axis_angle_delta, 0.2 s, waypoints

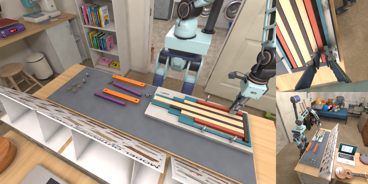R 377 353 78, 0 0 -100, -100 -1 0, 15. Base. Camera 950 106 610, -64 -31 -71, -42 91 -1

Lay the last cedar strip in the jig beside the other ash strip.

position: 0.5 0.4 -0.1; rotation: -0.87 -0.07 0.49 0.1; gripper: 0.0
base: 0.0 0.0 0.0
